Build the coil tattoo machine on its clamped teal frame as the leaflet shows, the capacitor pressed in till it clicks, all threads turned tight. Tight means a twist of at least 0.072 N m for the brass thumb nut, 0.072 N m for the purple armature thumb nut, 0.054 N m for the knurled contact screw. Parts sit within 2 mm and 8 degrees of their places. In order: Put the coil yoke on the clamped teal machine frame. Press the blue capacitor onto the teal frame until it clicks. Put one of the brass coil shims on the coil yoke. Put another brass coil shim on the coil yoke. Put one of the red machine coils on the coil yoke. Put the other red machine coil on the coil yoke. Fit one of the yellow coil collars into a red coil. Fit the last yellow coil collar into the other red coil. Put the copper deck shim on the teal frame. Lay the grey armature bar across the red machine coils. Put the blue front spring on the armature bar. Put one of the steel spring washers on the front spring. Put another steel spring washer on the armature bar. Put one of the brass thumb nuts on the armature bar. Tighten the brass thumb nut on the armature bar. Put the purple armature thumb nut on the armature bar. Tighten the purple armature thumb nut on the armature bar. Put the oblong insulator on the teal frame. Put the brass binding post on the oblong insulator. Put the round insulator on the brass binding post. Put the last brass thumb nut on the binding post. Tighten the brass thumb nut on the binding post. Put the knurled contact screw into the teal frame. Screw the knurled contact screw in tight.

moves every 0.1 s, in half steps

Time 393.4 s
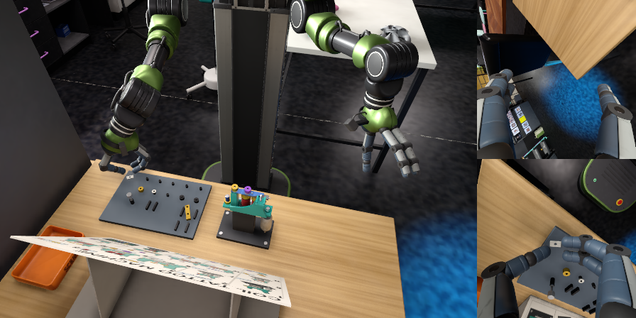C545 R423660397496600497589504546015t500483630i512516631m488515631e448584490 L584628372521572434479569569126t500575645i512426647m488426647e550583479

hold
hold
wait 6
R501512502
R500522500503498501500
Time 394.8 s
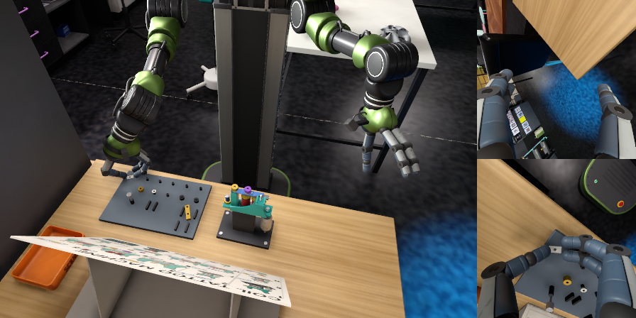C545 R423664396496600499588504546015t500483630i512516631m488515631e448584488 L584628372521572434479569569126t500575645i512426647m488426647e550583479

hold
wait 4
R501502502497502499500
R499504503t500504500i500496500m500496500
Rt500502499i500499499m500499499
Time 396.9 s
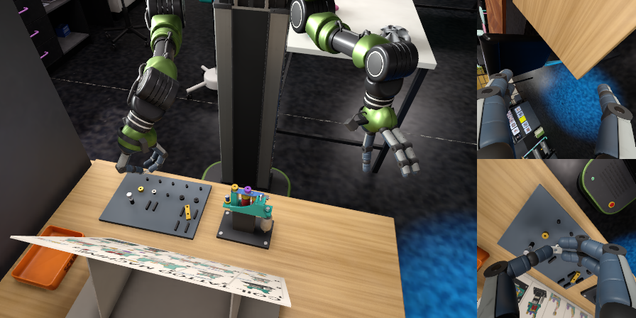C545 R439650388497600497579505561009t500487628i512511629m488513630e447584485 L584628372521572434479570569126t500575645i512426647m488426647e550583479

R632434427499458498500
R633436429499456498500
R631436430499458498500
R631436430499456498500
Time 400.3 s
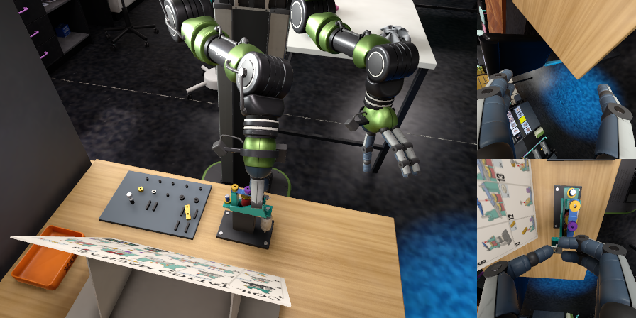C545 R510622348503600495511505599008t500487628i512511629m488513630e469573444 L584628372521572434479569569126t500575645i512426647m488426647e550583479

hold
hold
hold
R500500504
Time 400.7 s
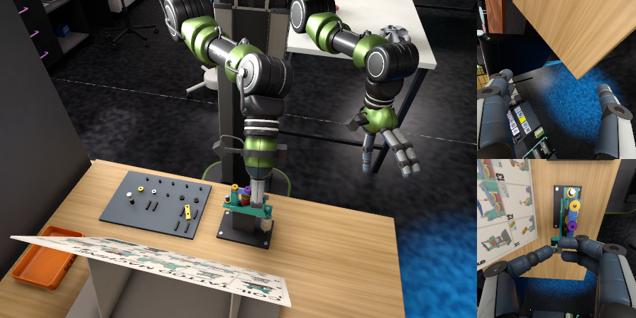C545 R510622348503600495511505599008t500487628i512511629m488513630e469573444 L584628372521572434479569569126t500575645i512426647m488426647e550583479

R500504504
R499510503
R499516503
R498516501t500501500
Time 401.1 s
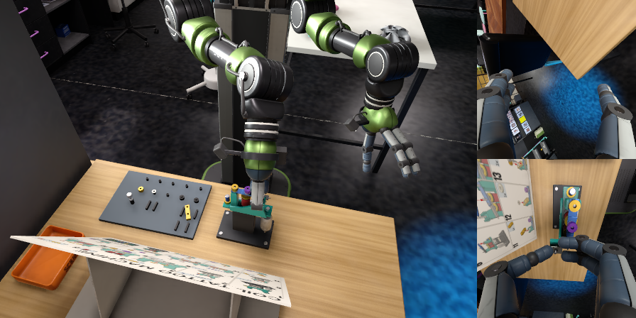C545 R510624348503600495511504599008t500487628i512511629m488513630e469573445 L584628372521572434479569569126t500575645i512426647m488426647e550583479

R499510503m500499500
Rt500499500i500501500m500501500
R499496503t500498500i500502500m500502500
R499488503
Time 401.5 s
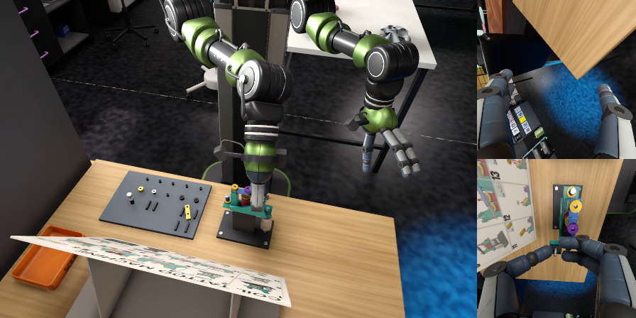C545 R510625348503600495511505599011t500485629i512512630m488514630e469573445 L584628372521572434479569569126t500575645i512426647m488426647e550583479

R499476503i500503500
R499470503i500502501
R498474501i500502501
hold
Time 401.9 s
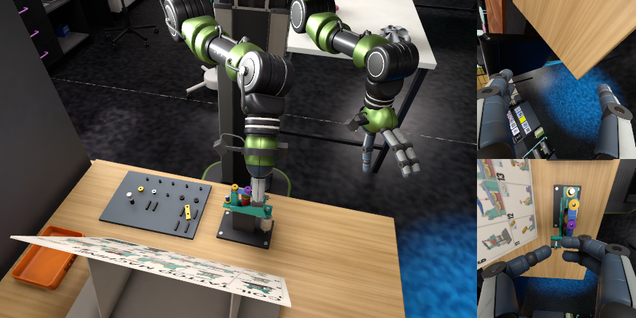C545 R510621348503600495511505599013t500485629i512514630m488515630e469573445 L584628372521572434479569569126t500575645i512426647m488426647e550583479

hold
hold
hold
R479490511502498499500t500491500i500509500m500509500
R455486521503498497500t500487500i500513500m500512500
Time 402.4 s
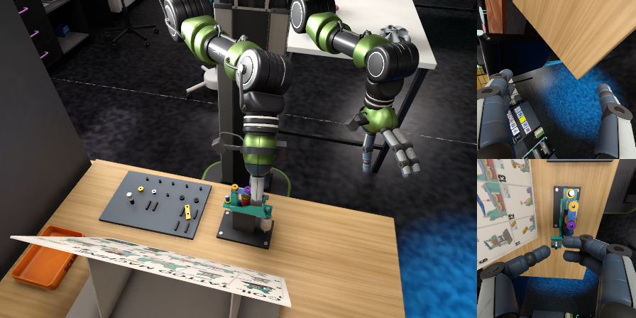C545 R509620349503600495511504599021t500481629i512518630m488518630e469573445 L584628372521572434479569569126t500575645i512426647m488426647e550583479

R416500537506496493500m500511500
R386522550507496491500
R368540557509496490500
R364550559509496490500
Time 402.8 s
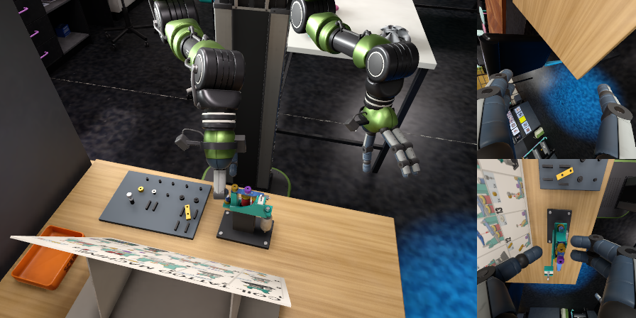C545 R490624356509600500509500600038t500472629i512527630m488527631e459578453 L584628372521572434479569569126t500575645i512426647m488426647e550583479

R377558553509496490500
R397566545507496491500
R427562533506498493500
R451554523
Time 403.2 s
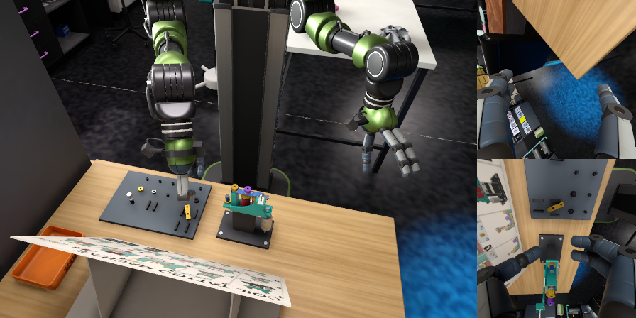C545 R475633363513599504507495600039t500472629i512527630m488527631e452582463 L584628372521572434479570569126t500575645i512426647m488426647e550583479

R469546513
R477546512
R484546509
R486548508
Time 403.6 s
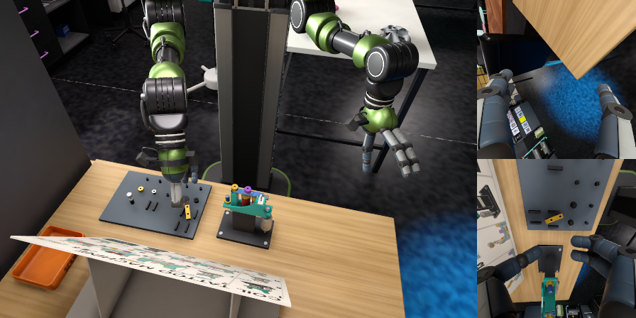C545 R470643365514599505507494600039t500472629i512527630m488527631e450582465 L584628372521572434479569569126t500575645i512426647m488426647e550583479

R490548506
R493550505
R497550503
R499548503
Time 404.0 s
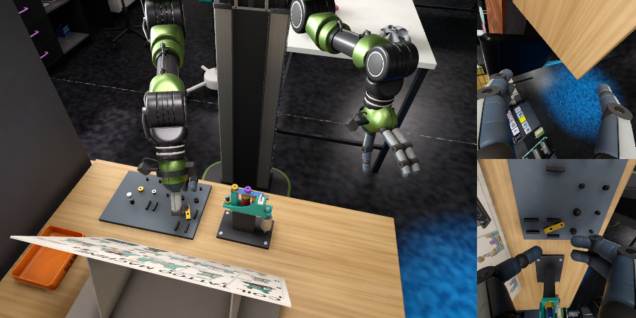C545 R469651365514599505507494600039t500472629i512527630m488527631e450582465 L584628372521572434479569569126t500575645i512426647m488426647e550583479

R499546503
R499542503
R499530503
hold
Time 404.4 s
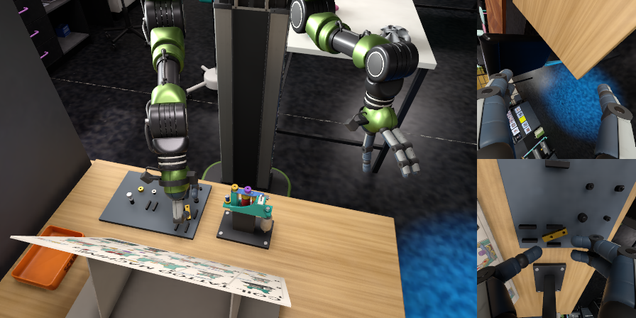C545 R469658365514599505507494600039t500472629i512527630m488527631e450582464 L584628372521572434479569569126t500575645i512426647m488426647e550583479

hold
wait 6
R501498502
R503498501
hold
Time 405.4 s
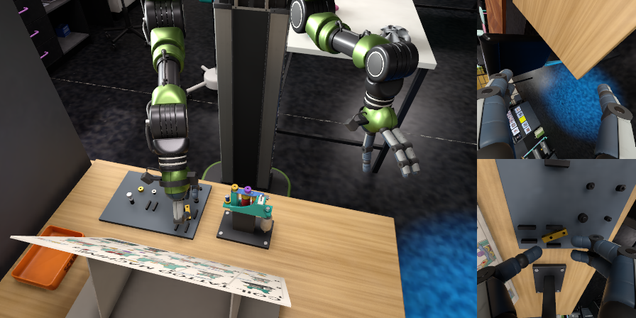C545 R469658365514599504507495600039t500472629i512527630m488527631e450582464 L584628372521572434479569569126t500575645i512426647m488426647e550583479

hold
hold
R499514503496500500500
R502526504491500499500
R500530504
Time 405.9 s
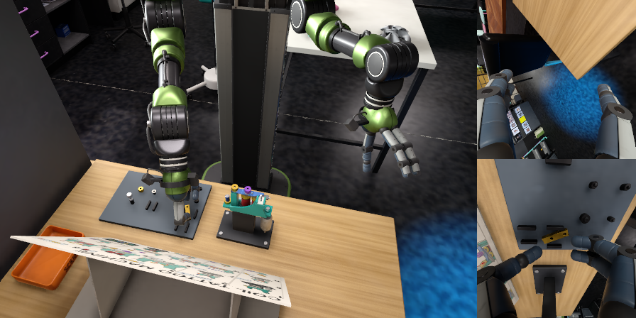C545 R469659365514599503507496600039t500472629i512527630m488527631e450582464 L584628372521572434479569569126t500575645i512426647m488426647e550583479

R501524502
R500514500
hold
hold
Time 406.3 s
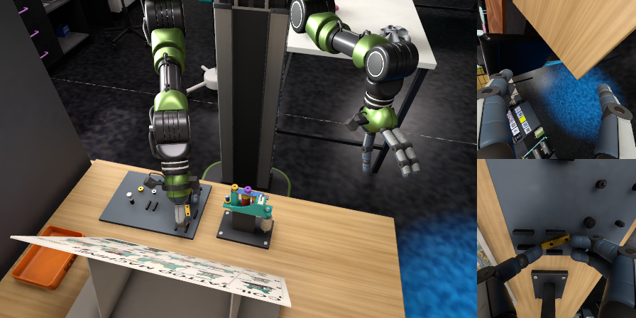C545 R470663365514599501507498600038t500472629i512527630m488527631e450582464 L584628372521572434479569569126t500575645i512426647m488426647e550583479

Rt500500501
hold
Rt500499501
R499500503t500499501
hold
Rt500498501
hold
Rt500498501
hold
R499500503
R497500503
Rt500504500i500495500m500495500
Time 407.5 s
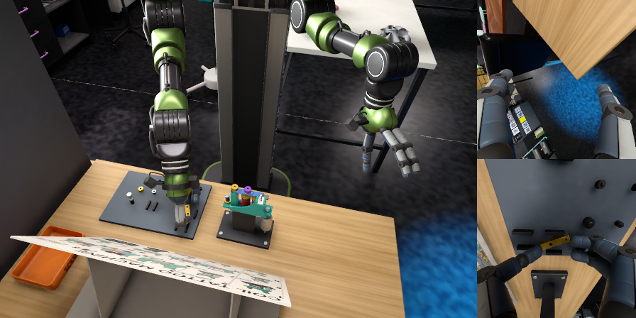C545 R470663366514599500507499600039t500472629i512527630m488527631e450582464 L584628372521572434479569569126t500575645i512426647m488426647e550583479

Rt500505500
Rt500505500i500495500m500495500
Rt500501500i500499500m500500499
Rt500502498i500498498m500500499
Rt500504498i500496498m500498499
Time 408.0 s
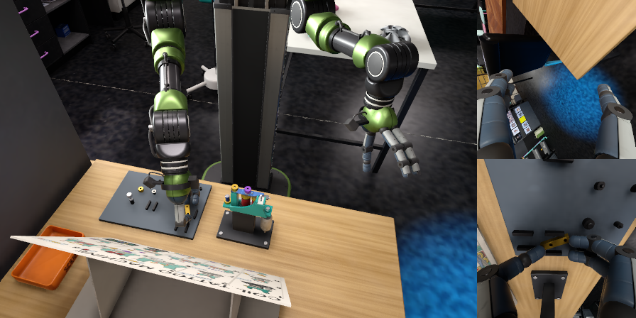C545 R469663366514599501507498600032t500476629i512525631m488523630e450582465 L584628372521572434479569569126t500575645i512426647m488426647e550583479

Rt500504498
Rt500505498i500495498m500497499
Ri500494498
hold
Rm500499500
hold
R499498503
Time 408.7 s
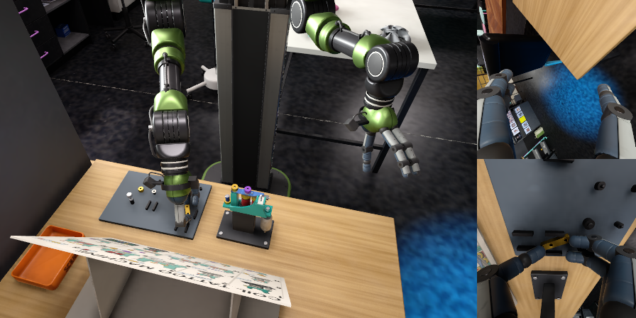C545 R469663366514599501507498600030t500476628i512526630m488520629e450582464 L584628372521572434479569569126t500575645i512426647m488426647e550583479

R499492503
R499484503
R501476502
R501476502
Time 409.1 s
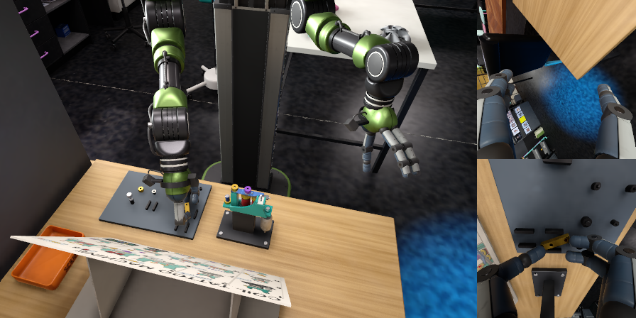C545 R469661366514599501507498600029t500476628i512526631m488519629e450582465 L584628372521572434479569569126t500575645i512426647m488426647e550583479

R501482502
hold
hold
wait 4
R499496503
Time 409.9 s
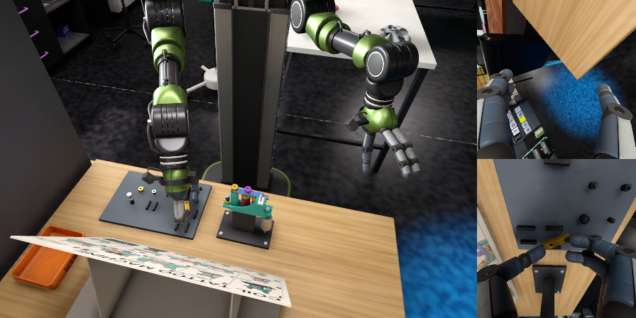C545 R469659366514599501507498600029t500476628i512526631m488519629e450582466 L584628372521572434479569569126t500575645i512426647m488426647e550583479

R499488503
R499462503
R503430501
R514394496
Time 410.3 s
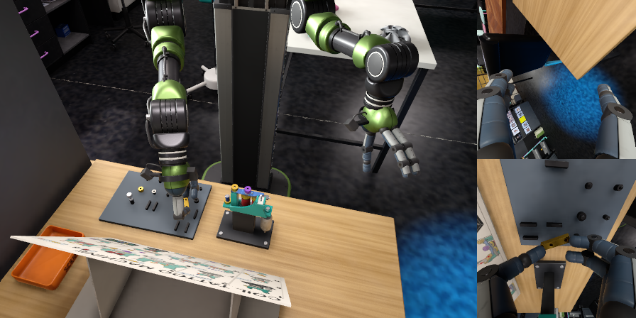C545 R469654366514599501507498600029t500476628i512526631m488519629e450583467 L584628372521572434479569569126t500575645i512426647m488426647e550583479

R530370490500502500500
R559366480501514502500
R586376468501528502500
R611396460501536502500
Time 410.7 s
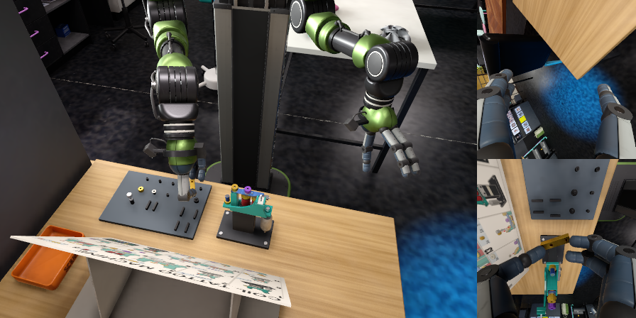C545 R477633363513599500513498599029t500476628i512526631m488519629e452582464 L584628372521572434479570569126t500575645i512426647m488426647e550583479

R627414451501540502500
R637426449501540502500
R637434449501540502500
R622448455501536502500
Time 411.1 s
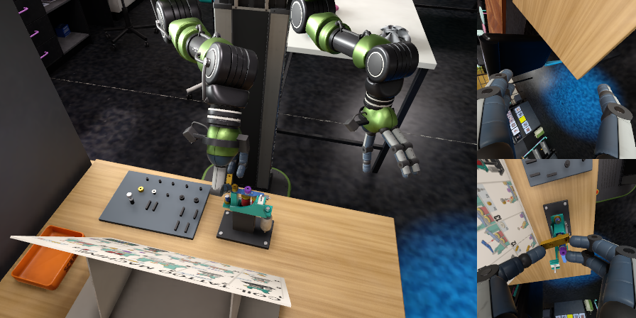C545 R499620354512599497536498593029t500476628i512526631m488519629e463576450 L584628372521572434479569569126t500575645i512426647m488426647e550583479

R600464465501530502500
R564494477501520502500
R535516490
R510522498
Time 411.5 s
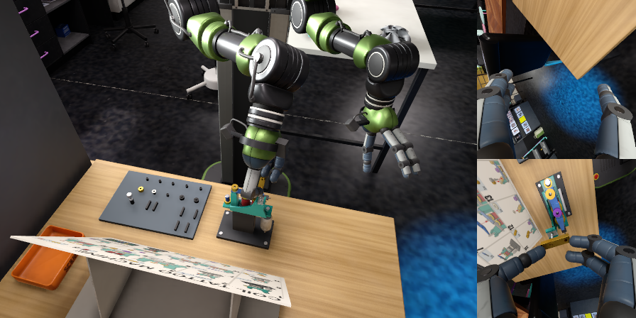C545 R513618349510599496549498587029t500476628i512526631m488519629e472570441 L584628372521572434479569569126t500575645i512426647m488426647e550583479

R503512501
hold
hold
hold
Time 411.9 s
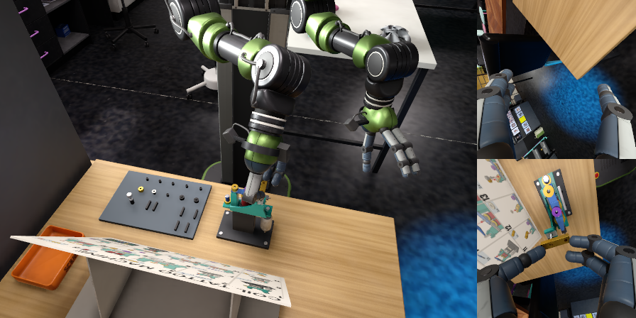C545 R513619349510599496549498587029t500476628i512526631m488519629e473570441 L584628372521572434479569569126t500575645i512426647m488426647e550583479

hold
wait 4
R497498503
hold
hold
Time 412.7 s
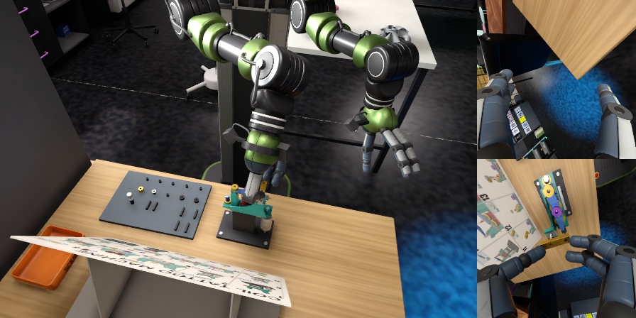C545 R513619349510599496549498587029t500476628i512526631m488519629e473570441 L584628372521572434479569569126t500575645i512426647m488426647e550583479

R496498502
hold
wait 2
R497500503497498493500
R496500502497496488500
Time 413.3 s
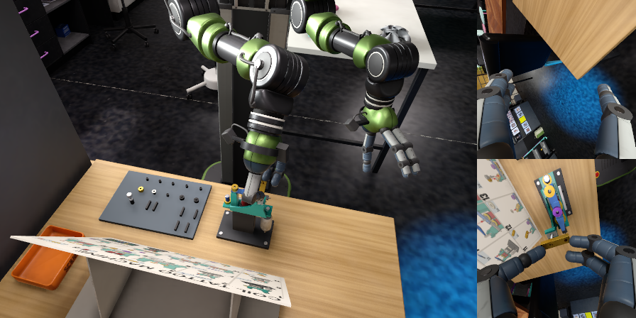C545 R513620349512599496548498588029t500476628i512526631m488519629e472570441 L584628372521572434479569569126t500575645i512426647m488426647e550583479

R494504502497496488500
R496504502
R497506503
R499506503
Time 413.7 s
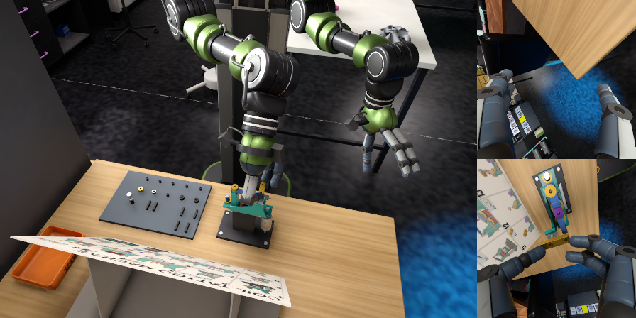C545 R513620349516599495547497588029t500476628i512526631m488519629e470571442 L584628372521572434479569569126t500575645i512426647m488426647e550583479

hold
hold
hold
hold
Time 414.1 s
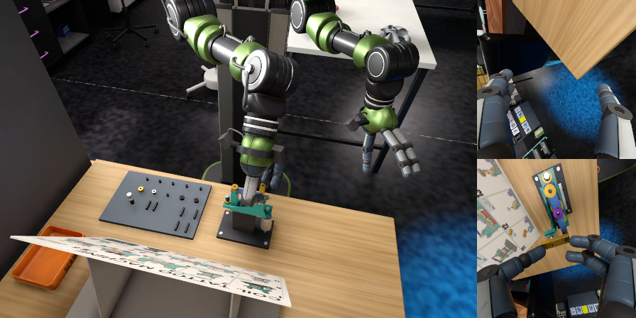C545 R513621349516599495547497588029t500476628i512526631m488519629e470571442 L584628372521572434479569569126t500575645i512426647m488426647e550583479

R497504503
R499510503
R499514503t500504499i500493497
R498514501
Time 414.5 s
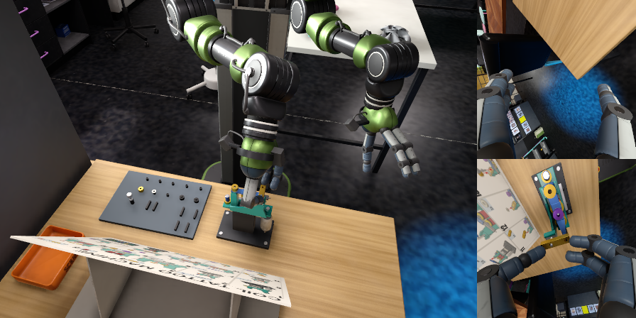C545 R513623349516599495547497588029t500476629i512526631m488519629e470571443 L584628372521572434479569569126t500575645i512426647m488426647e550583479

R496512502
R496508502
hold
hold
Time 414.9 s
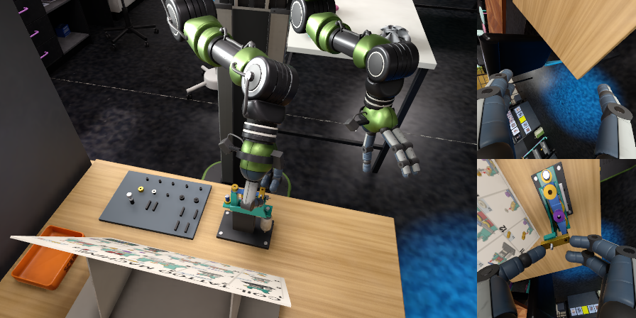C545 R513624348516599495547497588029t500476629i512526631m488519629e470571443 L584628372521572434479569569126t500575645i512426647m488426647e550583479

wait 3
R499500503t500502499i500496499
Rt500499500i500499500
Rt500498500i500502500m500502500
Rt500497500i500503500m500503500
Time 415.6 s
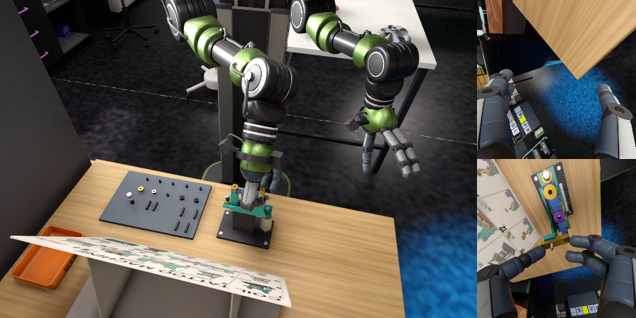C545 R513625348516599495547497588030t500476629i512526631m488519629e470571443 L584628372521572434479569569126t500575645i512426647m488426647e550583479

Rt500496500i500504500m500504500
Ri500501500
Ri500499500m500504501
Rm500504501
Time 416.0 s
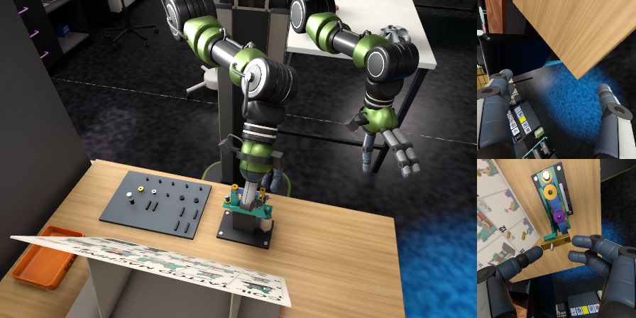C545 R513625348516599495547497588037t500472629i512529631m488523629e470571443 L584628372521572434479569569126t500575645i512426647m488426647e550583479

R497494503t500499501
R497488503
R497478503m500502501
R499466503
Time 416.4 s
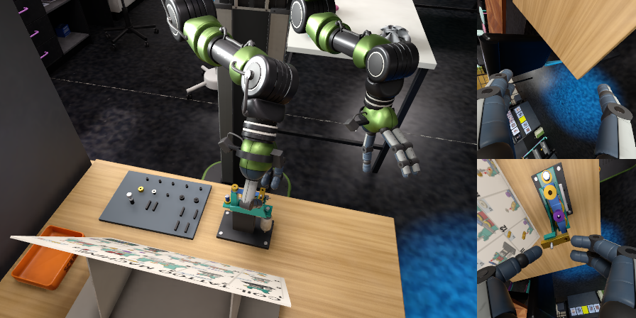C545 R513623349516599495547497588039t500471630i512528631m488526630e470571443 L584628372521572434479569569126t500575645i512426647m488426647e550583479

R499466503
hold
hold
hold
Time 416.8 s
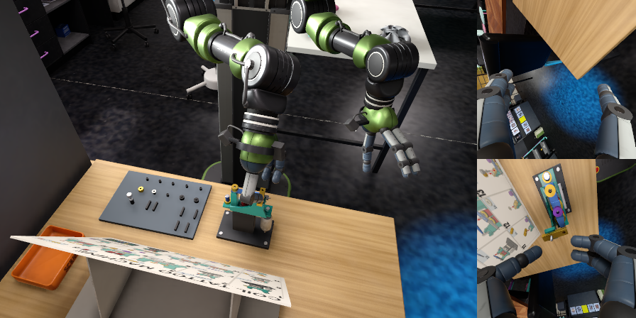C545 R513619349516599495547497588039t500471630i512527631m488527631e470571442 L584628372521572434479569569126t500575645i512426647m488426647e550583479

hold
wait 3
R488472507t500509500i500491500m500492500
R473456513t500512500i500488500m500488500
R439478530500504504500t500512500i500488500m500488500
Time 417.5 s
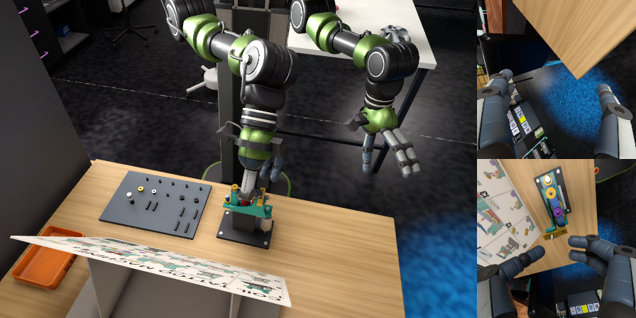C545 R512617349516599495547497588032t500475630i512524631m488524631e470572443 L584628372521572434479569569126t500575645i512426647m488426647e550583479

R406524546499506509500t500501499i500499499m500499499
R383562557500508511500t500503498i500497499m500498499
R376576561500510511500t500501500i500499500m500499500
R374580561500510511500t500504499i500497499m500497499
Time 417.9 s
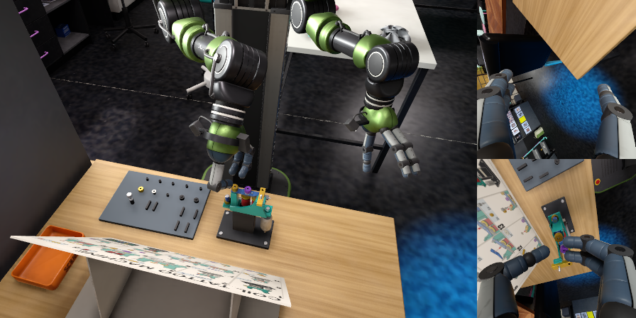C545 R494623357511599494550499586017t500483629i512516630m488517630e461578453 L584628372521572434479569569126t500575645i512426647m488426647e550583479

R376582561498510512500t500505499i500496499m500496499
R375584559498510512500t500505497i500496498m500496498
R376584561498508512500t500499501i500501501m500501501
R376584561498508512500t500500501i500500501m500500501
